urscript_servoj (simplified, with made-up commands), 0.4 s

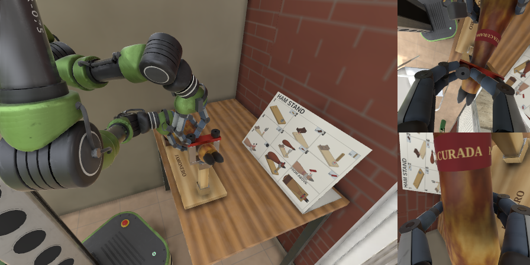R joints -43 -21 89 -96 -71 -86, 407 -204 192, 57 -52 -64, -70 9 -70, 78, tips 0 -43 145, 12 50 147, -12 55 146. L joints -73 24 81 -32 -83 -125, 300 -299 306, -2 2 -100, 96 -27 -2, 17, tips 0 18 144, 12 -16 146, -12 -17 146. Torso joints 825. Base. Camera -18 -585 646, 62 50 -61, 63 -78 0
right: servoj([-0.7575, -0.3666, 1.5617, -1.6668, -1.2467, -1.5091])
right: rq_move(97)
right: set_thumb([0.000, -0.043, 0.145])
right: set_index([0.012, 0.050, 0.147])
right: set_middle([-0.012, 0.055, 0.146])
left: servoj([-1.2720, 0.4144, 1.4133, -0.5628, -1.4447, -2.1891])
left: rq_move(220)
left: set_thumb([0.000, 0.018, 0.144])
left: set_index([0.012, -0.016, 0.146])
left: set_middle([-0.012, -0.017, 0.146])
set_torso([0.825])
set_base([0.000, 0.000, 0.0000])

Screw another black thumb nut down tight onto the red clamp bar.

right: servoj([-0.7632, -0.3737, 1.5850, -1.6490, -1.2505, -1.5303])
right: rq_move(126)
right: set_thumb([0.000, -0.014, 0.139])
right: set_index([0.012, 0.019, 0.143])
right: set_middle([-0.012, 0.021, 0.143])
left: servoj([-1.2131, 0.3374, 1.5303, -0.2277, -1.2086, -2.7996])
left: rq_move(251)
left: set_thumb([0.000, 0.014, 0.143])
left: set_index([0.012, -0.012, 0.144])
left: set_middle([-0.012, -0.013, 0.145])
set_torso([0.826])
set_base([0.000, 0.000, 0.0002])
